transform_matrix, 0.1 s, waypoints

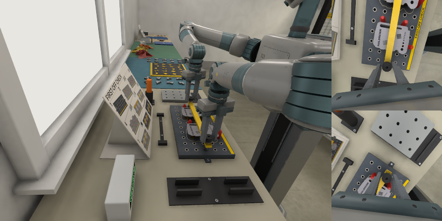R 409 -171 63, 0 0 -100, -90 -43 0, 42. L 409 191 66, 0 0 -100, -95 -30 0, 42. Base. Camera 641 722 485, -9 -87 -49, -100 7 6
right matrix: 0.434 -0.901 -0.004 0.409 -0.901 -0.434 0.001 -0.171 -0.002 0.004 -1.000 0.063; gripper: 0.042
left matrix: 0.301 -0.953 -0.003 0.409 -0.953 -0.301 0.002 0.191 -0.003 0.002 -1.000 0.066; gripper: 0.042
base: 0.000 0.000 0.000

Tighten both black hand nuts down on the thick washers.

right matrix: 0.479 -0.878 -0.004 0.408 -0.878 -0.479 0.001 -0.170 -0.003 0.003 -1.000 0.064
left matrix: 0.351 -0.936 -0.004 0.410 -0.936 -0.351 0.002 0.191 -0.003 0.003 -1.000 0.066
